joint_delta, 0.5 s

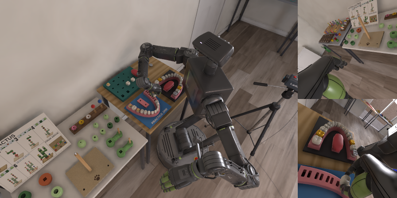R joints 82 37 -92 115 114 -103 -114, 288 -152 104, 1 0 -100, -97 -26 -1, 11, tips 15 29 124, 15 65 125, 6 45 63, -10 42 57, -22 42 51. L joints -23 78 68 112 87 -99 10, 334 487 326, 0 0 -100, -100 0 0, 96, tips 15 12 123, 21 -106 124, 4 -106 125, -13 -107 122, -28 -104 102. Torso joints 403. Base. Camera 487 647 1124, -12 -59 -80, -98 18 1

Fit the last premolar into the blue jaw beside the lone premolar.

R476485482500467514489489t501508498i501492498m500500500r500500500l500500500 L501501501500501499501500 B500500500
